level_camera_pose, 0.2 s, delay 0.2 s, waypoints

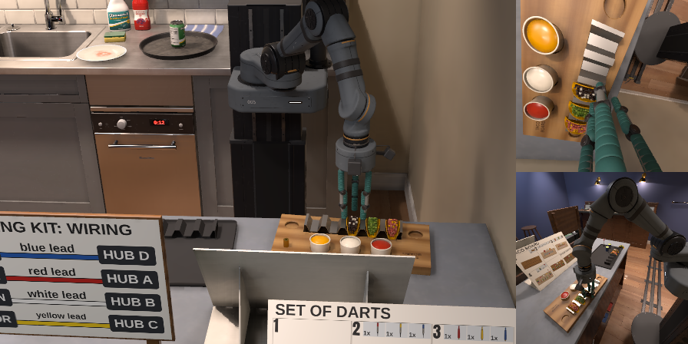R 223 976 1572, 1 100 0, -77 1 64, 40. Base. Camera 1917, -1 48 88, 100 3 0
R556744643501600500423501564040 B500500500

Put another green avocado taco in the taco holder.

R556743643501600500424500565043
